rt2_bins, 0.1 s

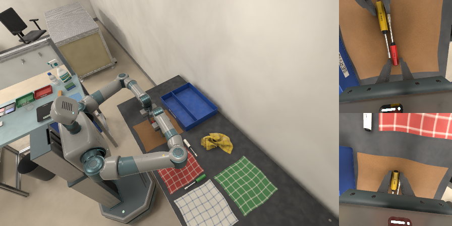R 525 -71 17, 0 0 -100, -100 0 0, 30. L 506 92 18, 0 0 -100, -100 0 0, 30. Base. Camera 322 -797 1150, 23 60 -77, 85 -50 -13

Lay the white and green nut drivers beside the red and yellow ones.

0 128 126 136 128 128 129 189 128 128 136 128 128 128 195 128 128 128
